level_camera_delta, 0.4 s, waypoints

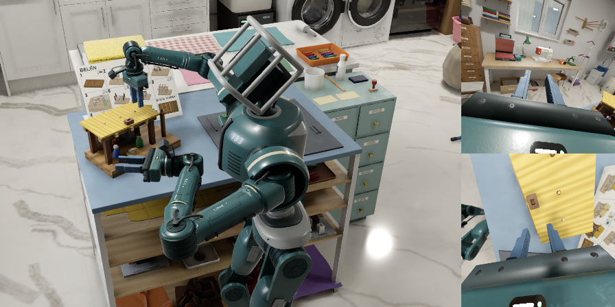R -354 969 1821, 0 100 0, -64 0 77, 35. L -314 881 1277, -100 0 5, 5 1 100, 30. Base. Camera 1225, 0 55 83, 100 0 0

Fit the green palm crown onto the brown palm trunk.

R615555602500527500501 L500500500 B500500500
